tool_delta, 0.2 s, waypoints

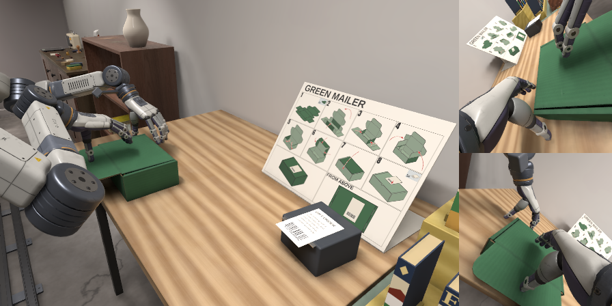R -348 384 818, 20 97 17, 73 -26 64, 95, tips 15 -8 124, 21 102 125, 4 101 125, -13 102 122, -28 101 104. L -280 423 975, 6 100 -4, -87 7 50, 96, tips 15 10 123, 22 -104 125, 4 -104 125, -13 -104 122, -28 -103 103. Base. Camera 1293, 0 44 90, 100 0 0

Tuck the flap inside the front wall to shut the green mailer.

R500499503499500500499t500500500i500500500m500499500r500500499l500500501 L508498519501500502500t500500501i500500500m499501501r500501500l500500501 B500500500
